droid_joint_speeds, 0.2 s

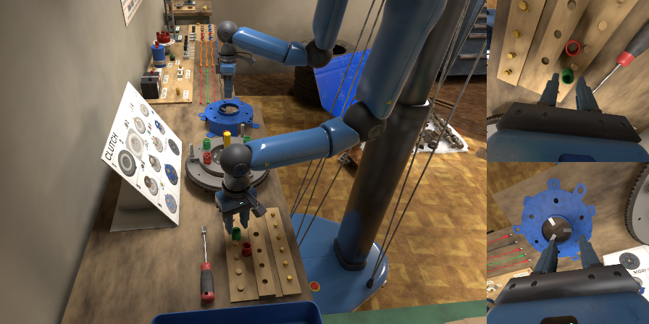R joints 14 -2 108 0 -106 -6, 409 -298 165, 0 0 -100, 14 99 0, 42. L joints 11 0 87 0 -88 -79, 428 282 64, 0 0 -100, 93 37 0, 34. Torso joints 836. Base. Camera 476 855 742, -9 -78 -63, -99 10 1

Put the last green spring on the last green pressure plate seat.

[0.00, 0.00, 0.00, 0.00, 0.00, 0.00, 0.56, 0.00, 0.05, -0.30, 0.00, 0.25, 0.00, 0.63, 0.000, 0.000, 0.000, 0.00]
